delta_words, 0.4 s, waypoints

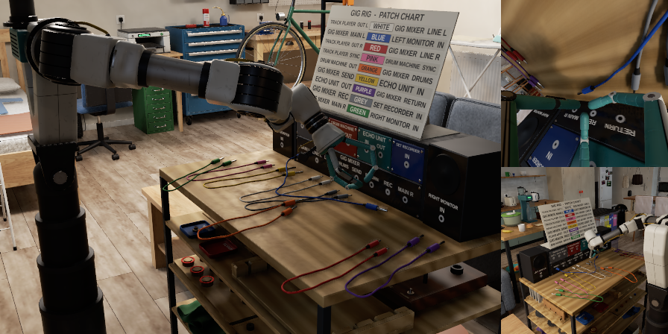R 288 524 1375, 57 74 -35, 42 11 90, 16, tips 0 -15 167, 12 7 167, -13 7 168. Base. Camera 569, -1 31 95, 100 2 0

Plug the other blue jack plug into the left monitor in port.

R right 0 tipaway 0 close 9t500500500i487492492m500500500 B500500500
